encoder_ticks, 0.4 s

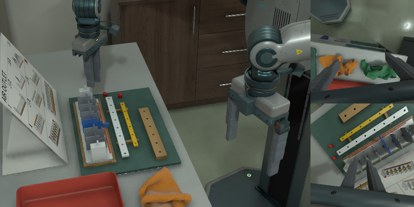R joints 112 41 -121 100 -76 71 -70, 623 -261 161, 0 0 -100, 85 53 0, 24. L joints -34 129 33 113 117 -72 41, 521 373 278, 0 0 -100, 0 100 0, 128. Torso joints 712. Base. Camera 1111 943 958, -42 -71 -57, -86 52 0
3322,2509,670,3182,1183,2860,1253,24,1663,3515,2427,3331,3382,1226,2511,128,712,0,0,2048

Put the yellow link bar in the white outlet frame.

3304,2472,649,3256,1145,2801,1599,24,1663,3514,2427,3331,3382,1227,2511,128,712,0,0,2048
